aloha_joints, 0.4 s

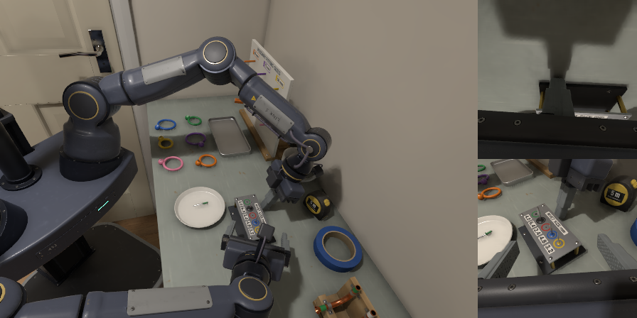R joints 0 81 40 49 3 61 86, 575 162 69, -23 85 -47, 96 27 0, 110. L joints 28 60 34 58 146 -86 48, 551 286 20, -28 -26 -92, 68 -73 0, 0. Torso joints 465. Camera 645 -166 591, -29 68 -67, 88 47 9
[0.496, 1.045, 0.588, 1.019, 2.542, -1.495, 0.846, 0.00, 0.008, 1.420, 0.704, 0.857, 0.045, 1.066, 1.500, 1.00, 0.465]

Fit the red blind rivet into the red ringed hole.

[0.523, 1.102, 0.674, 0.914, 2.565, -1.638, 0.872, 0.10, 0.008, 1.421, 0.704, 0.857, 0.045, 1.066, 1.499, 1.00, 0.465]
